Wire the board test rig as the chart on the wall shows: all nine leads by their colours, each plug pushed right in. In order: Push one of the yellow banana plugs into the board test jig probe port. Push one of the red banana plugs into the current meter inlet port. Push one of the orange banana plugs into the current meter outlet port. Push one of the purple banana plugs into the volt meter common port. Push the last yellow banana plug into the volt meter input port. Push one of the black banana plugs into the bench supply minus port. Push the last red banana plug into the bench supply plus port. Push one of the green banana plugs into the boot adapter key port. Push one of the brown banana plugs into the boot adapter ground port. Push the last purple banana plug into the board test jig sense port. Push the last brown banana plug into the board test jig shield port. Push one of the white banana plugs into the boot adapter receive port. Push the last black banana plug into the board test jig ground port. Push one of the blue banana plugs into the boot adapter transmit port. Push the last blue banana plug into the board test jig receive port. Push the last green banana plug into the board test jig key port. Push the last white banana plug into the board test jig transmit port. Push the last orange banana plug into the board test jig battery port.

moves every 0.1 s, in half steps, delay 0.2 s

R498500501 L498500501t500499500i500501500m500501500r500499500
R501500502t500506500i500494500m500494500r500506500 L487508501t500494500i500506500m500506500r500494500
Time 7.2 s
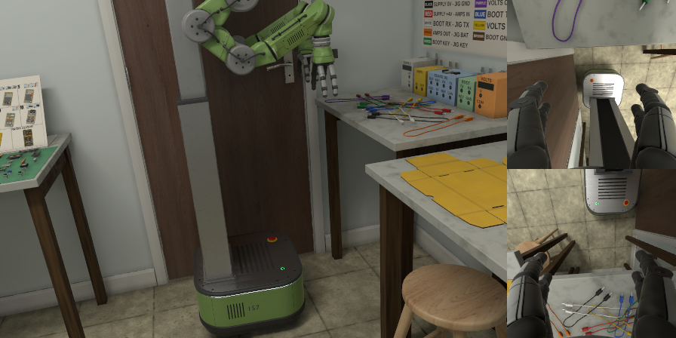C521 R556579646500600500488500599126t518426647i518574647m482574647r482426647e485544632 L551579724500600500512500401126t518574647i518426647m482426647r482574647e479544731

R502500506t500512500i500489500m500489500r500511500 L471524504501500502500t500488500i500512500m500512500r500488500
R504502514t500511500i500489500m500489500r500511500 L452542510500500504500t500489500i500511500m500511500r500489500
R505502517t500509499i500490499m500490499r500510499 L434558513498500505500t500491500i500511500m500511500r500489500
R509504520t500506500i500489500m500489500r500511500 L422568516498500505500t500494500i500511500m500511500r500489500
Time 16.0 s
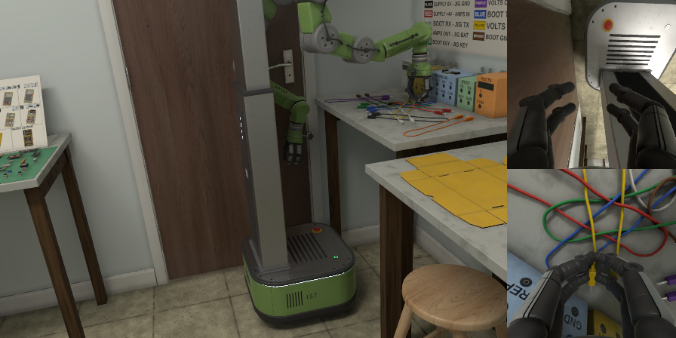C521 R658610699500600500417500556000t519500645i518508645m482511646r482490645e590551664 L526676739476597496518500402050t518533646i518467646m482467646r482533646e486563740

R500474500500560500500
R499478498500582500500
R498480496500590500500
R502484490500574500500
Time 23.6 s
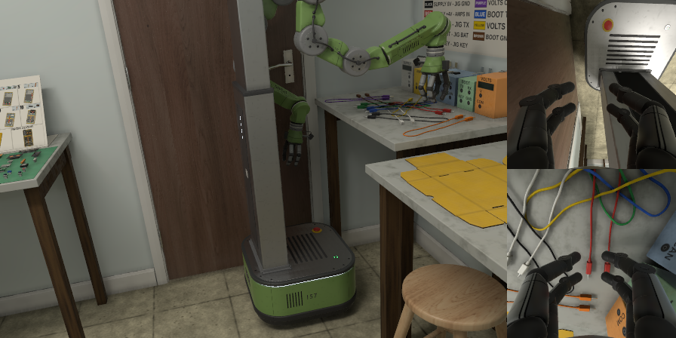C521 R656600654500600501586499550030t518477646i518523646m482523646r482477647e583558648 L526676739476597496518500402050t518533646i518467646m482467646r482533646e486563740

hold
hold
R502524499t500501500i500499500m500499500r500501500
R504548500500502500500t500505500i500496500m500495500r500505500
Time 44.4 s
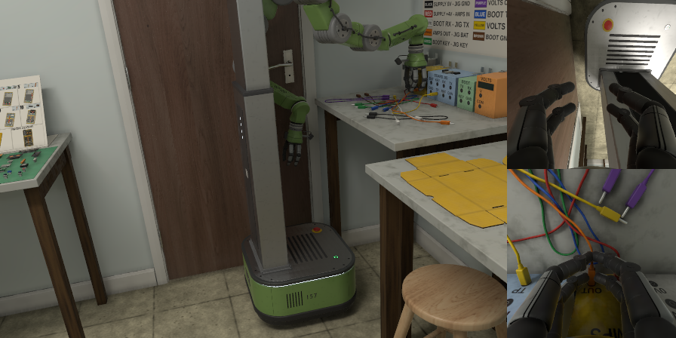C521 R663604724499600500479500598000t518498646i518507646m482511645r482489645e601543680 L526676739476597496518500402050t518533646i518467646m482467646r482533646e485563740

R482460499499502498500t500481501i500516501m500512502r500488502
R446460502499514498500t500482501m500513501r500487501
R408482503500528500500t500490501m500510501r500490501
R391494504500536500500t500497500i500505500r500497500
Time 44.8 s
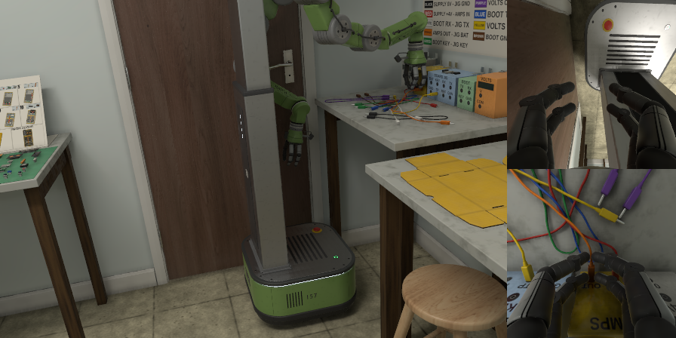C521 R662600725500600500479500598009t518486646i518511645m482514645r482486645e599543680 L527676739475597495518500402050t518533646i518467646m482467646r482533646e485563740

R386502504499538503500m500501500
R391512504499538503500
R404520505499536503500
R436530504499528503500
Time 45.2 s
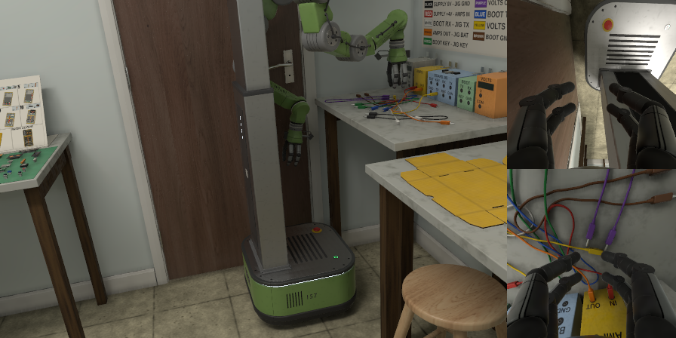C521 R642598726501600500502500600030t518477646i518522647m482523646r482477646e585551675 L526676739476597495518500402050t518533646i518467646m482467646r482533646e485563740

R468538501499520503500
R488528498501512502500
hold
hold
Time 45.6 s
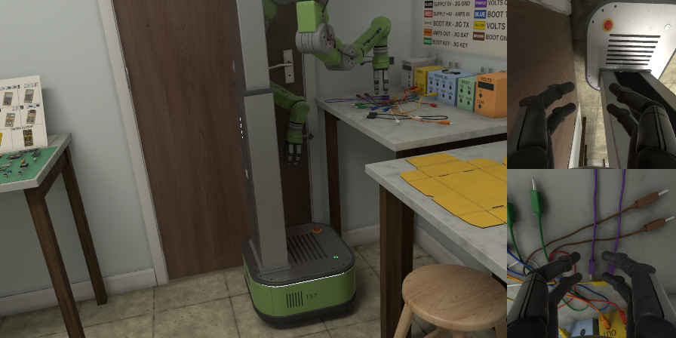C521 R628603726500600500523500597031t518477646i518523646m482523646r482477646e576557672 L526676739476597496518500402050t518533646i518467646m482467646r482533646e485563740

hold
hold
hold
R500514500500504500500t500505500i500495500m500496500r500504500
R502526504500508500500
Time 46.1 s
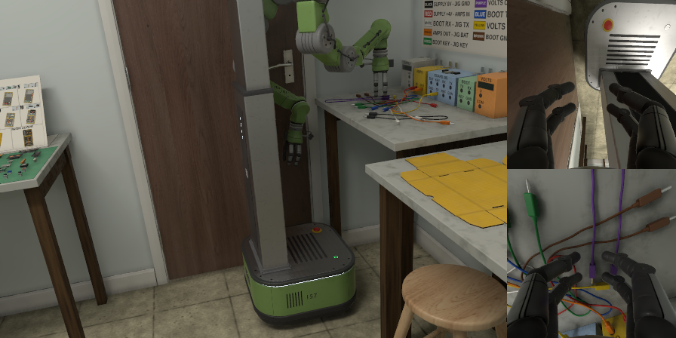C521 R627605726500600500525500597031t518477646i518523646m482523646r482477646e576558671 L526676739476597496518500402050t518533646i518467646m482467646r482533646e485563740

R501526502500508500500t500505500m500496500r500504500
R500518500t500505500i500495500m500496500r500504500
R499512498500502500500t500505500i500495500m500496500r500504500
Rt500505500i500495500m500496500r500504500
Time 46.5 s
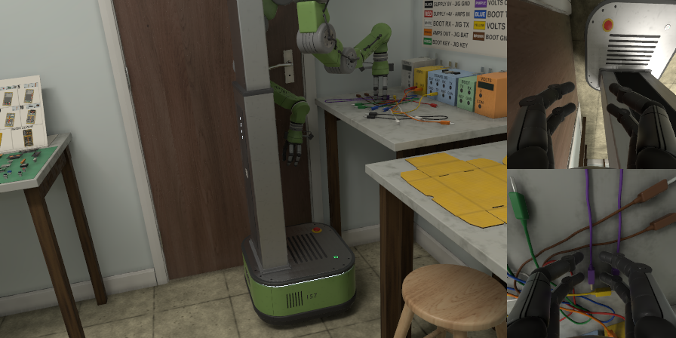C521 R628609727500600500529500596020t518482646i518518646m482519646r482481646e576560672 L526676739476597496518500402050t518533646i518467646m482467646r482533646e485563740

R498504496t500505500i500495500m500496500r500504500
Rt500505500i500495500m500496500r500504500
R499506498t500505500i500495500m500496500r500504500
Rt500505500i500495500m500496500r500504500
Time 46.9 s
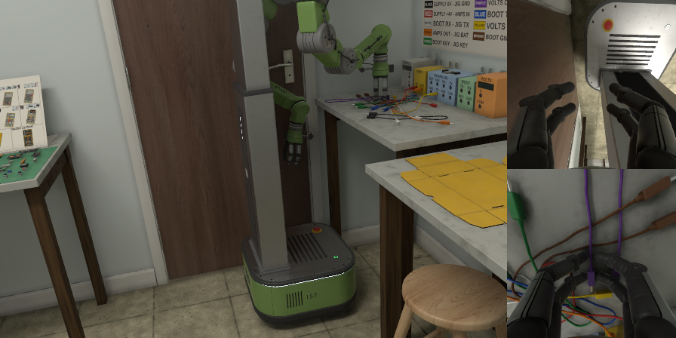C521 R628610727500600500530500595008t518489646i518513646m482515646r482485646e576560672 L526676739476597496518500402050t518533646i518467646m482467646r482533646e485563740

Rt500505500i500495500m500499500r500499500
Rt500505500i500495500m500501500
Rt500506500i500494500
Rt500507499i500493499
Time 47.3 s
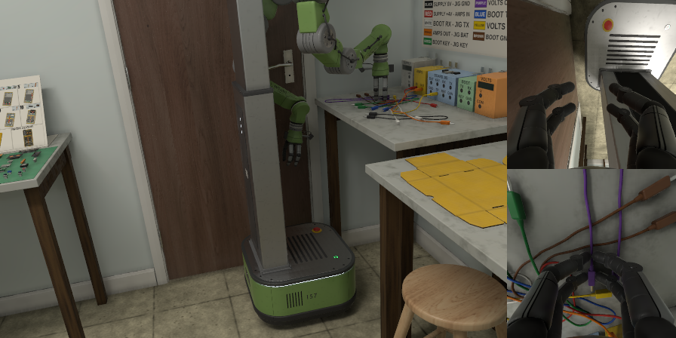C521 R628610727500600500530500595000t518493647i518509647m482513647r482486647e576560672 L526676739476597496518500402050t518533646i518467646m482467646r482533646e485563740

Rt500507497i500490496m500493498r500507498
Rt500519489i500474485m500476489r500524489
Rt500529481i500461472m500463477r500536478
Rt500531479i500458468m500460473r500539474
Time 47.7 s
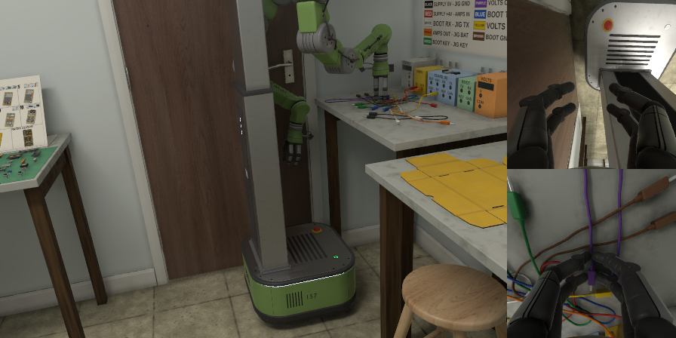C521 R628610727500600500530500595000t518494648i518508648m482512646r482488646e576560672 L526676739476597496518500402050t518533646i518467646m482467646r482533646e485563740

Rt500528481i500460470
R498496496m500462474
R498476496500498500500
R504454485500496500500
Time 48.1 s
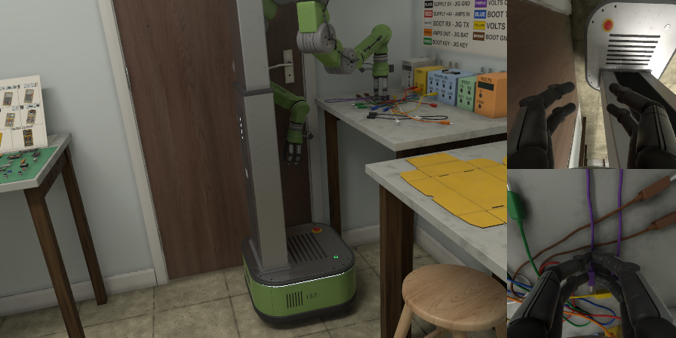C521 R628610727500600500530500595000t518497646i518506646m482510645r482489645e576560672 L526676739476597496518500402050t518533646i518467646m482467646r482533646e485563740

R514440461500492500500
R525448432500486500500
R534470409500486500500
R540490396498486501500
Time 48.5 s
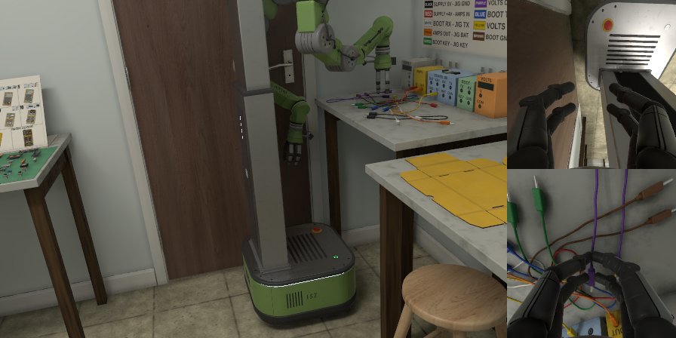C521 R630601722500600501525499597000t518497646i518506646m482510645r482489645e576558670 L526676739476597495518500402050t518533646i518467646m482467646r482533646e485563740

R542498390498486501500
R542500390498486501500
R543498392498486501500
R543498392497486499500
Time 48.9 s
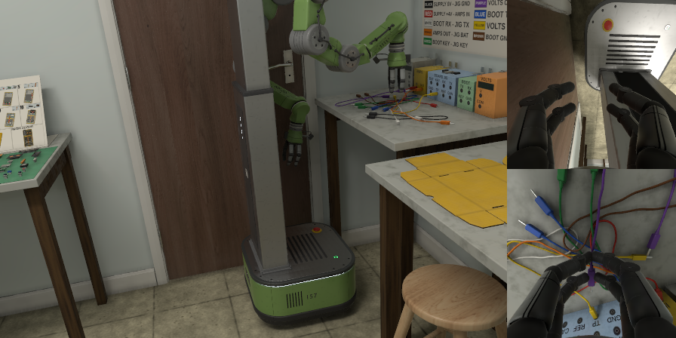C521 R637598703500600501516499599000t518497646i518506646m482510645r482489645e576556662 L526676739476597496518500402050t518533646i518467646m482467646r482533646e485563740

R541498393497486499500
R540500391497486499500
R542498390497484499500e516484471 Le500502500
R543498392500486500500e520484472
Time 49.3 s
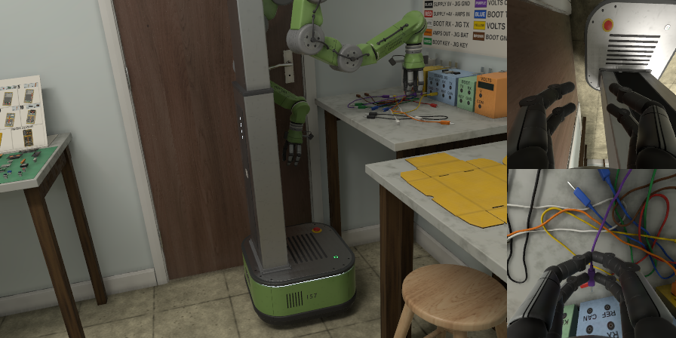C521 R646598681500600501506499600000t518497646i518506646m482510645r482489645e577555654 L526676739476597496518500402050t518533646i518467646m482467646r482533646e485563740

R543498392500486500500e527486471
R541498393497486499500e531488471
R541498393497486499500e533486470
R545500398499486498500e540484467
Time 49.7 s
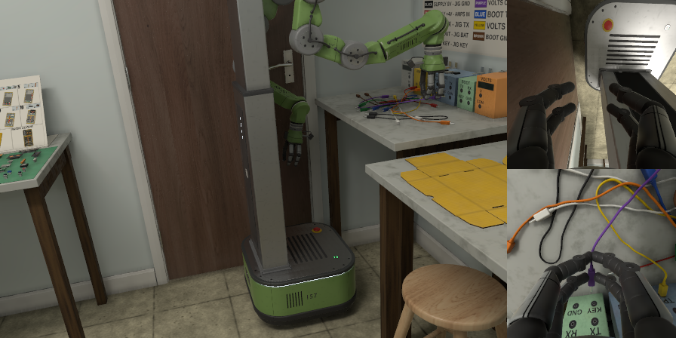C521 R656598655499600501494499600000t518497646i518506646m482510645r482489645e581553648 L526676739476597496518500402050t518533646i518467646m482467646r482533646e485563740

R552508408499486498500e549484468
R554514429497488499500e550486474
R550518461497492499500
R537516486
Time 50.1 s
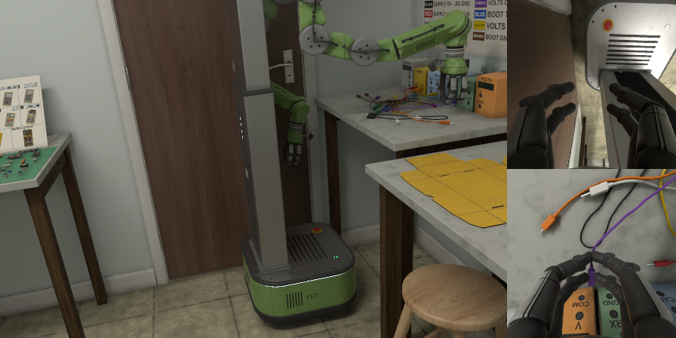C521 R666599634499600501484499599000t518497646i518506646m482510645r482489645e590549641 L526676739476597496518500402050t518533646i518467646m482467646r482533646e485563740

R519508498
hold
hold
hold
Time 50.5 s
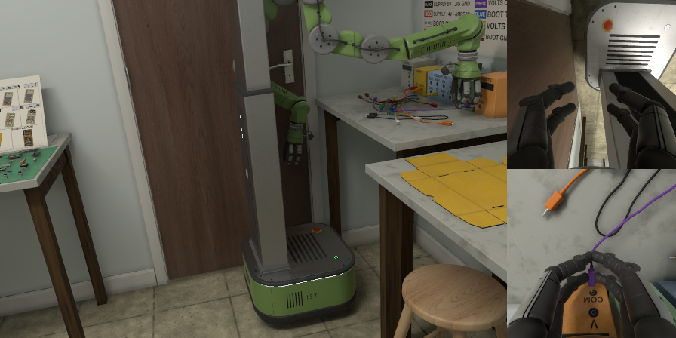C521 R673602631499600500481500598000t518497646i518506646m482510645r482489645e597547639 L527676739476597496518500402050t518533646i518467646m482467646r482533646e485563740

hold
hold
hold
R501506502499496498500
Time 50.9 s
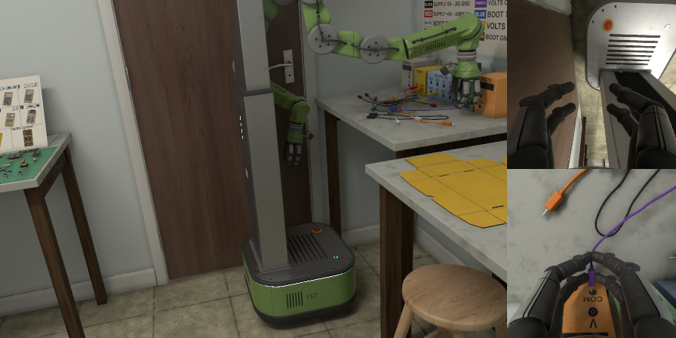C521 R673602631499600500481500598000t518497646i518506646m482510645r482489645e597548639 L526676739476597496518500402050t518533646i518467646m482467646r482533646e485563740

R505510502499494498500
R508510503
R510506502
R512502502
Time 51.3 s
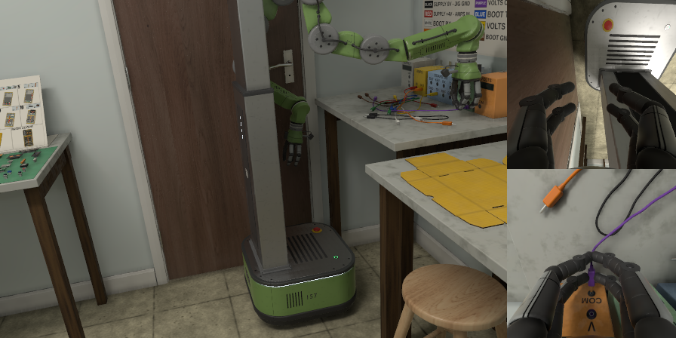C521 R674604631500600500479500598000t518497646i518506647m482510645r482489645e597548639 L526676739476597496518500402050t518533646i518467646m482467646r482533646e485563740

R512502502
R512500502
R508498503
R507496501r500538475
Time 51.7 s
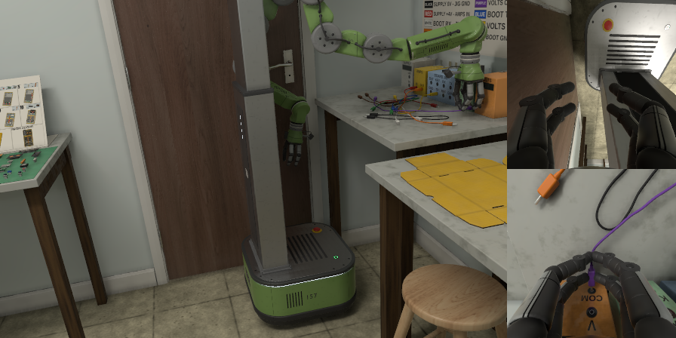C521 R677605632500600500479500598000t518497646i518506647m482510645r482489645e600547639 L526676739476597496518500402050t518533646i518467646m482467646r482533646e485563740

hold
hold
hold
hold
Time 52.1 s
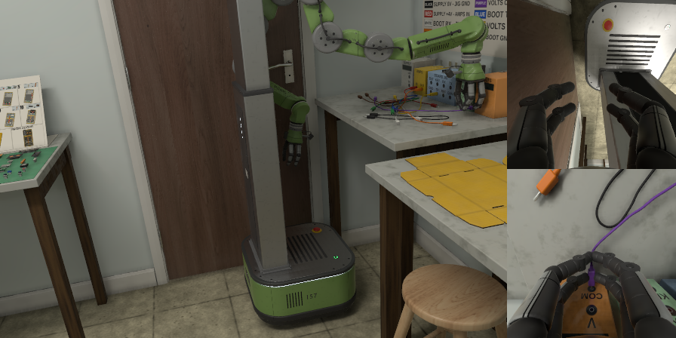C521 R678604632500600500479500598000t518497646i518506647m482510645r482489645e601547639 L526676739476597496518500402050t518533646i518467646m482467646r482533646e485563740

hold
R505498502
R514498503
R521496504
